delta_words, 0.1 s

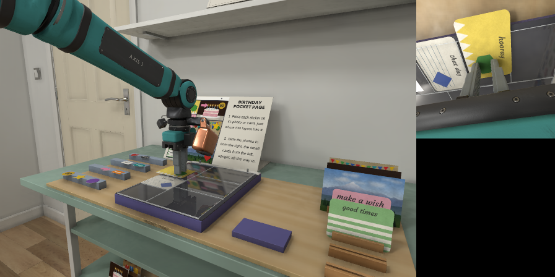R -84 233 725, 0 100 0, 47 0 88, 19. Camera 288, 0 19 98, 100 0 0

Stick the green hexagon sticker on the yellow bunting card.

R down 1 close 18
